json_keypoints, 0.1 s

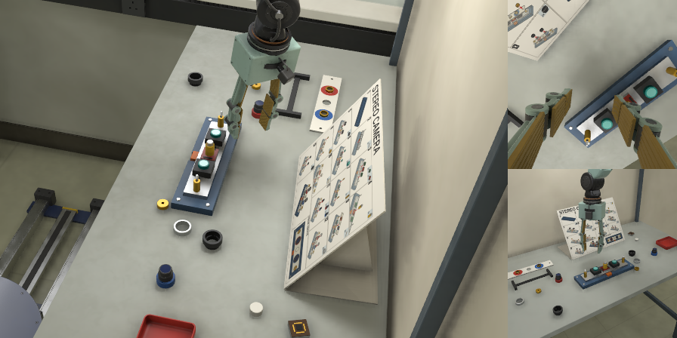R 728 340 931, -10 9 -99, -76 -65 2, 72. Base. Camera 889 -829 1851, -9 74 -67, 98 19 8
{"arm": {"points": [741.0, 329.6, 1049.7, 763.3, 370.0, 929.8, 693.4, 310.5, 931.9]}, "base": [0.0, 0.0, 0.000]}

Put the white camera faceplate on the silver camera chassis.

{"arm": {"points": [763.8, 379.3, 1049.0, 794.0, 417.0, 930.0, 718.2, 365.1, 929.8]}}
